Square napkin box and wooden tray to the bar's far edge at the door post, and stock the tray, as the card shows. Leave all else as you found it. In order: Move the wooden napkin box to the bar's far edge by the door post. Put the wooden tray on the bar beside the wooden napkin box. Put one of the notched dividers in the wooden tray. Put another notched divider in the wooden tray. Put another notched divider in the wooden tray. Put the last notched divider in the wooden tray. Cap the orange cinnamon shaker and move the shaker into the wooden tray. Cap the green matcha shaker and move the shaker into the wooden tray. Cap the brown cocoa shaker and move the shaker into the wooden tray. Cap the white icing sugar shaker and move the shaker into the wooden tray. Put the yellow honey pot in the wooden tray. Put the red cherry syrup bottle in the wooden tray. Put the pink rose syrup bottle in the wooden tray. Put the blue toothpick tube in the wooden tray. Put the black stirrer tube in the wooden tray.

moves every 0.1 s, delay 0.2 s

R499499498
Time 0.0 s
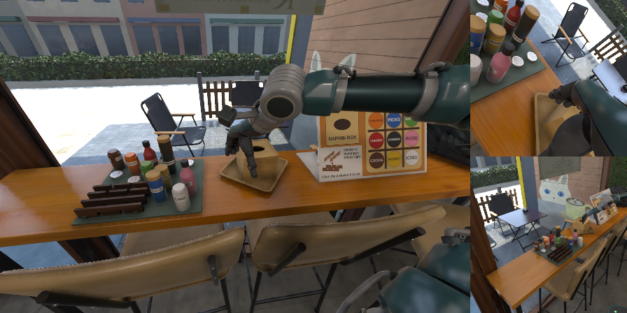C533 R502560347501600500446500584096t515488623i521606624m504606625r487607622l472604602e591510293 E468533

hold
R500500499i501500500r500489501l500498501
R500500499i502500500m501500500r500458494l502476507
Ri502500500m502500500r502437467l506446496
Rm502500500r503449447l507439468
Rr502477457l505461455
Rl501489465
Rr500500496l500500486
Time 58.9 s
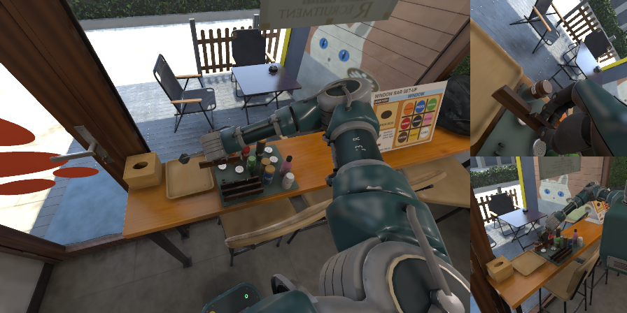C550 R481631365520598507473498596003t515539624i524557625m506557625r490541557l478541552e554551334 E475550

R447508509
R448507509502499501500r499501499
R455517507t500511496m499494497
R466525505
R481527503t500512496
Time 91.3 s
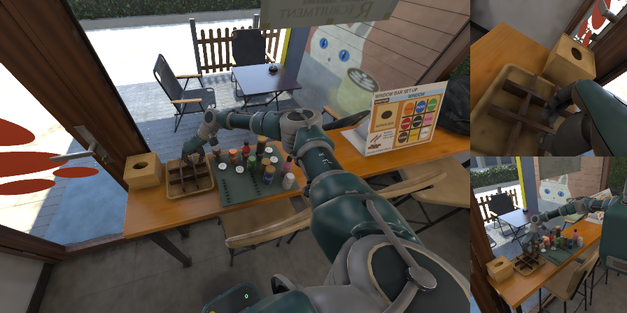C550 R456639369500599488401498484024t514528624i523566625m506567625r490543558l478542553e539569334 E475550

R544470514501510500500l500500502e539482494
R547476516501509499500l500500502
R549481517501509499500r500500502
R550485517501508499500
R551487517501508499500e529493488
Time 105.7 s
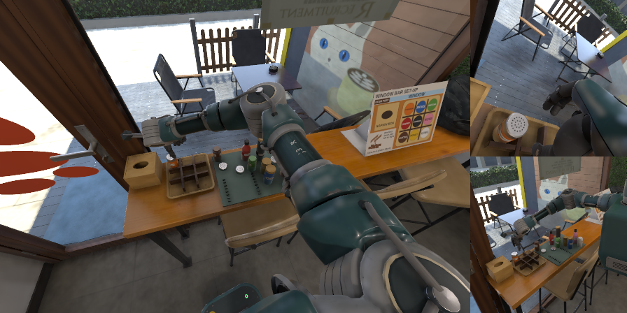C550 R439626375500600505499495600050t515514624i524579625m507579626r490541561l478539556e516554334 E475550

R555490503499504499500r500500502l501500501e550492501
R555490504499504500500l501500501
R555493503499505499500e547494496
R556492503500505500500e546493493
R555492503500505500500e546493490
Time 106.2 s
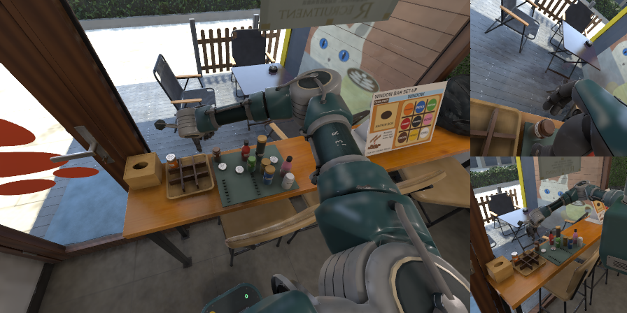C550 R464621377500600503506497600050t515514624i524579625m507579626r490540566l479539559e541548336 E475550

R556493503499505500500e546497487
R555491504499505500500e546496484
R556492503499505499500e546498481
R555492503500505499500e543497479
R555494503499505500500
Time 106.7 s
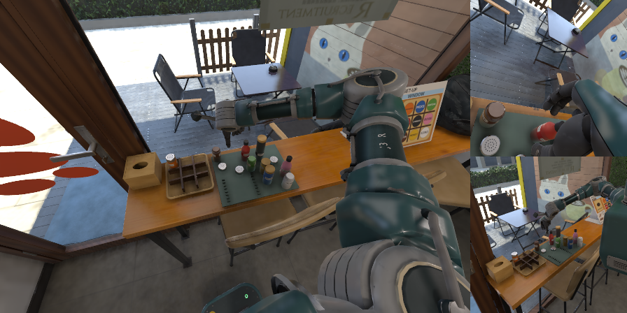C550 R496617380499600503516497599050t515514624i524579625m507579626r490541566l479539559e566544330 E475550

R555495503499505500500
R555501503499506500500
R554509503500507500500
R549521503500507500500e522506481
R544531502500508499500e515507487
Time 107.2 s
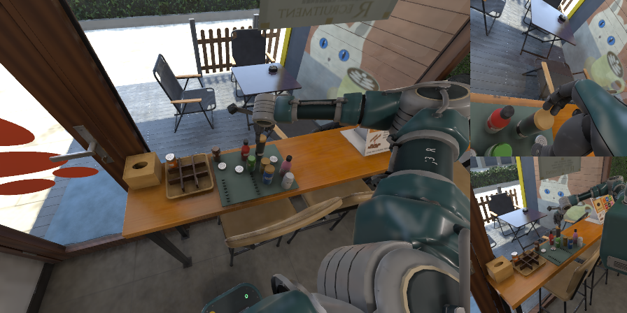C550 R522615382500600501524499597050t515514624i524579625m507579626r490541566l479539559e587544318 E475550

R533541502499508499500
R524548500499507500500
R513551500500506500500
R507549499500505500500
R502538498500504500500e486511512
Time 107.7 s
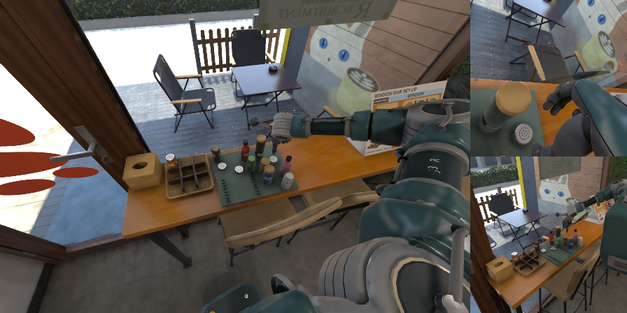C550 R543635384500600500538500593050t515514624i524579625m507579626r490541566l479539559e593550313 E475550

R500526498e489506509
R499512499501501500500
hold
R499499498
hold
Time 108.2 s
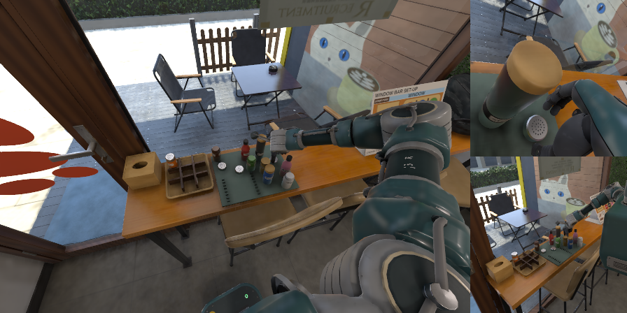C550 R544650384500600500542500591050t515514624i524579625m507579626r490541566l479539559e587554318 E475550

R499500498
R499506499
R499512499
R499513499
R499511499
hold
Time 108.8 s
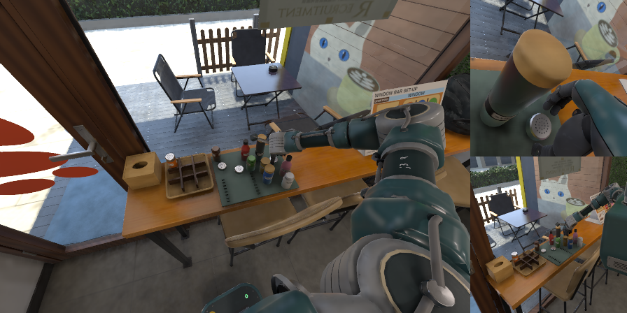C550 R544653385500600500543500591050t515514624i524579625m507579626r490541566l479539559e586555319 E475550

hold
R500499498
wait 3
Rt500506500i500494500m500494500
Rt500511500i500489500m500488500
Rt501505500i500498500m500498500
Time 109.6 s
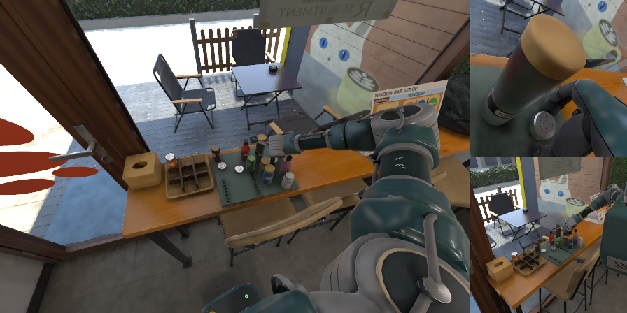C550 R544655385500600500542500591050t515514624i524579625m507579626r490541566l479539559e585557320 E475550

Rt502517497i499492499m499492498r500500498l500500498
Rt503530490i498486496m499487494r500500497
Rt504537486i498480495m499481493l501500497
R499493499i498480494r500500497
R499482499500499500500t503535486i498478494m500482494r500500497l501501497
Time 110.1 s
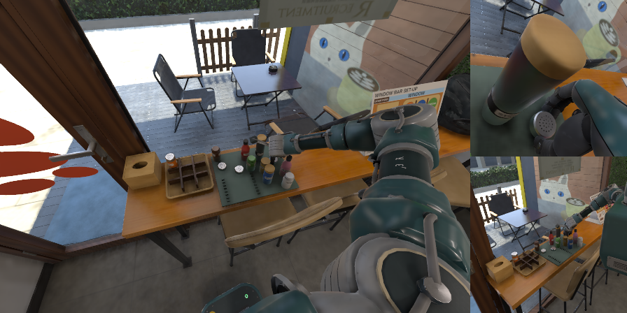C550 R544655385500600500542500591033t515524624i524573625m506571625r490541564l479539558e585557320 E475550

R499467499500498500500
R499455498500496500500t503534487i497479494m500483494r500500497l500500498
R498447497500495500500t504531488i497482495m499485494l500500498e519481485
R495444496500495500500t504528490i497484496m499487495r500501497l500500498
R489445495500494500500t504525492i498485496m500488496r500501497l500501498
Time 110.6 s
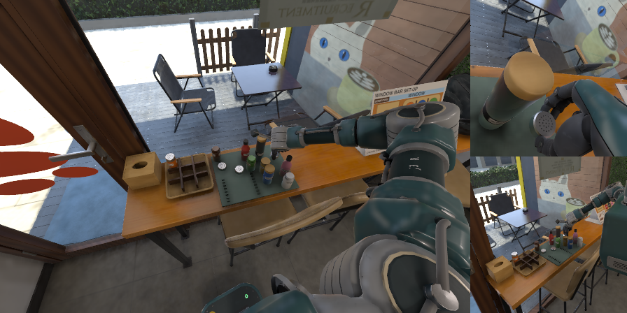C550 R544644384500600500540500592031t514525624i525572625m506570625r490540561l479540554e590553316 E475550

R483448493500492500500t503523493i498486497m501489497
R474456489500491500500t503522493m500490497r500501498l500501499
R462469484500490500500i498487497l500501499
R455489481500490500500t502521494r500501499e485494514
R454510481500491500500t502523493i498485496r500501499e480497519
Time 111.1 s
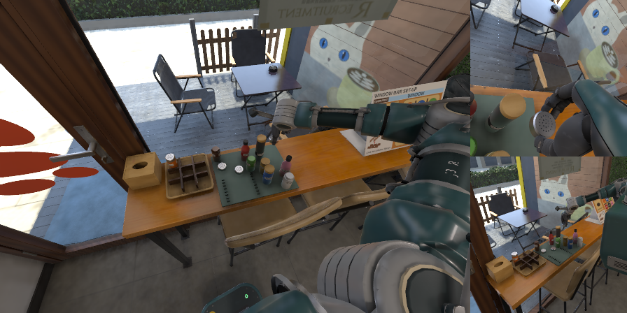C550 R537618382499600500528500596032t515525624i524572625m506570625r490541557l478541552e596547310 E475550

R462528485500492500500t502525492i498484496m500488496e479503519
R474541489500493500500t502526492e482511516
R487541493500494500500t503527491m500488495e486512511
R495532495500496500500
R498518497500497501500
